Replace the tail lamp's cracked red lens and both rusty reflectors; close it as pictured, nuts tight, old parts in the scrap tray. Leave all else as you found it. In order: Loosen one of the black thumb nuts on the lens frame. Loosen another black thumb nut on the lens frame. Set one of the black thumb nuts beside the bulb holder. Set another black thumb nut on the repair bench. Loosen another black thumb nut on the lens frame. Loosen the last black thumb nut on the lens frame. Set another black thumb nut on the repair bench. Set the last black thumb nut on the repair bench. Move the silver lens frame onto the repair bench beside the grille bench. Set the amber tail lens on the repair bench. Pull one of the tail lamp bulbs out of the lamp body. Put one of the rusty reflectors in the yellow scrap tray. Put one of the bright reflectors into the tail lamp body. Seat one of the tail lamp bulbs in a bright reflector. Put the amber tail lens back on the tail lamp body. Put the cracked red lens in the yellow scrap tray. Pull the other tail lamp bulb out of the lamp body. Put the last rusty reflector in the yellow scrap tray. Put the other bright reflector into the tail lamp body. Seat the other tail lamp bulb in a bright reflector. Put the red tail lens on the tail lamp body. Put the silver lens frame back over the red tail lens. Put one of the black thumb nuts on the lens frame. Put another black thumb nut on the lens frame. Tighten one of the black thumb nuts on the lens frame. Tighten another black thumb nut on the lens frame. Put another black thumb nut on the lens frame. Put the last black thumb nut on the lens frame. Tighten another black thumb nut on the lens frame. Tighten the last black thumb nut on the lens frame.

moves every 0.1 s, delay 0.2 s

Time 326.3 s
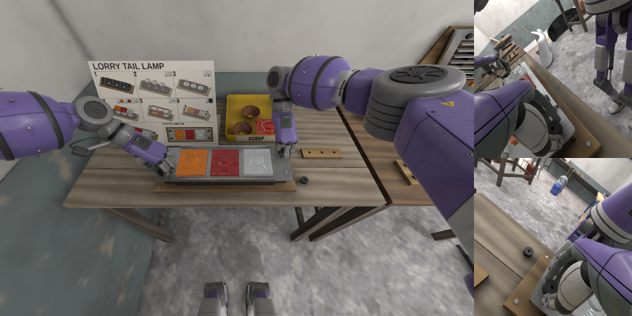C555 R540618343500600500513500401018t515529624i524562626m505562625r490543556e567546308 L441619322499600500402499518018t515469624i524437625m506436624r490457556e387539274 E500554

R500500500500559501500 L501500501499558500500
R500500499501558501500 L501500500499557501500e531498528
R501500500501558501500 L501500500500557501500
R501500500501559501500 L501500500500558500500e523494517
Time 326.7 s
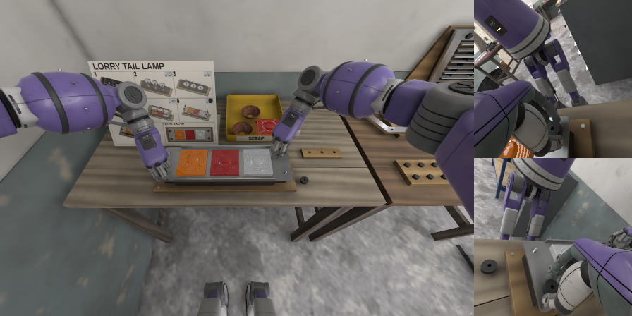C555 R540618343501600500431500427018t514529624i524562626m505563625r490543556e586547301 L440619322500600501450499587018t514470624i524437625m506436624r490457556e400540290 E500554

R501500500501552501500 L501500500500552501500
R501500500501540501500 L501500499500540501500
R500500500501532500500 L500500499499531501500
R500500500501529500500 L500500499499529500500e505493504
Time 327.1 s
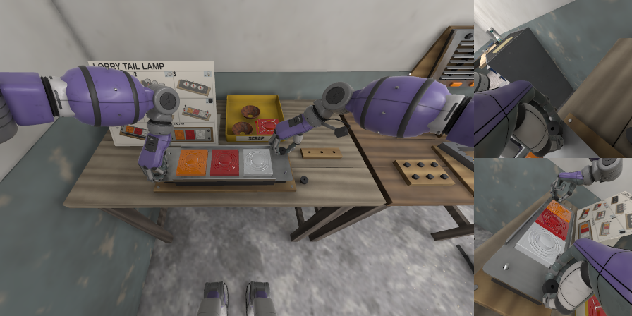C555 R540619343501600499401501514018t514530624i524563626m505563625r490543556e604544288 L441619323500600501541499591018t514470624i524438624m506436624r490457556e410538298 E500554

R500500500501524501500 L500500499500524500500
R500499500501513501500 L500500499500513501500
Lt502480493
R500500500
